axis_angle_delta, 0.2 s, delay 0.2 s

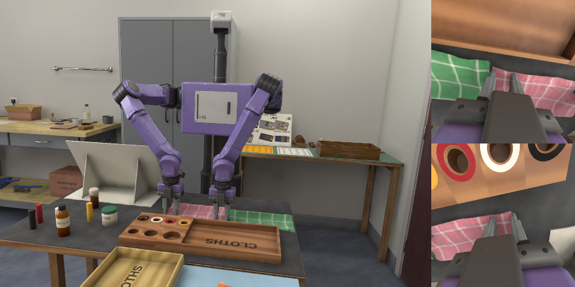R 426 -112 15, 0 0 -100, 0 -100 0, 32. L 426 92 15, 0 0 -100, 0 -100 0, 32. Base. Camera 1502 260 533, -96 -18 -20, -19 98 3

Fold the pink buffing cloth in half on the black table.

right position: -0.6 0.1 3.7; rotation: -0.06 0.03 1.00 5.4
left position: -0.6 -0.1 3.7; rotation: 0.09 -0.03 -1.00 5.4
base: 0.0 0.0 0.0
